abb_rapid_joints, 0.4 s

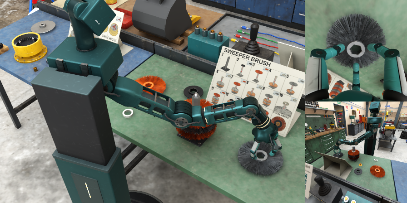R joints 74 52 55 -10 -68 -165, 236 -600 54, 0 0 -100, -3 100 0, 67, tips 0 -42 153, 36 21 153, -36 21 153. Torso joints 611. Base. Camera -794 -607 1217, 68 32 -66, 36 -93 -7
MoveAbsJ [73.6,52.0,54.6,-10.4,-67.8,-164.9], vmax, fine, tool0;
g_MoveTo 66.6;
Set_thumb [0.0,-41.7,152.6];
Set_index [36.3,20.9,152.8];
Set_middle [-35.7,20.6,152.5];
Set_torso [611.5];
Set_base [0.0,0.0,0.0];

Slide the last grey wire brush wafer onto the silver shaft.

MoveAbsJ [73.5,51.2,51.3,-10.8,-63.8,-164.0], vmax, fine, tool0;
g_MoveTo 66.8;
Set_thumb [0.0,-41.6,152.9];
Set_index [36.5,20.7,153.2];
Set_middle [-35.9,20.9,152.6];
